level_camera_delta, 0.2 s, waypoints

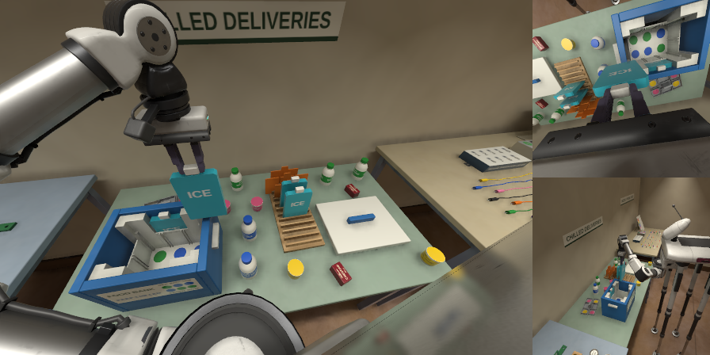R -161 250 292, -1 100 0, -99 -1 -17, 30. Base. Camera 661, 0 70 72, 100 0 0

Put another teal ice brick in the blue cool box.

R448499459500501501491 B500500500
